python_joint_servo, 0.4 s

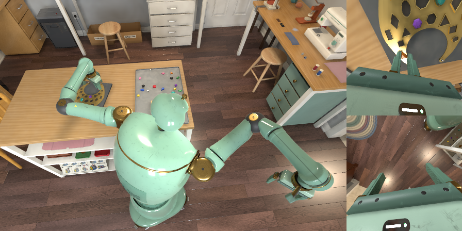R joints 129 13 62 108 15 132 3, 257 -565 193, 0 0 -100, 0 100 0, 110. L joints 102 120 -75 100 136 -119 20, 272 647 59, 3 0 -100, 2 100 0, 17. Torso joints 147. Base. Camera -139 -261 1009, 45 30 -84, 56 -83 0
right.servo_j([2.247, 0.221, 1.086, 1.889, 0.266, 2.298, 0.047])
right.gripper.move(0.110)
left.servo_j([1.774, 2.092, -1.315, 1.743, 2.369, -2.070, 0.348])
left.gripper.move(0.017)
torso.move(0.147)
base.move(0.000, 0.000, 0.000)

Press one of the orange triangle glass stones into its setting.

right.servo_j([2.245, 0.220, 1.086, 1.889, 0.267, 2.298, 0.048])
left.servo_j([1.862, 2.170, -1.368, 1.527, 2.335, -2.137, 0.069])
left.gripper.move(0.009)
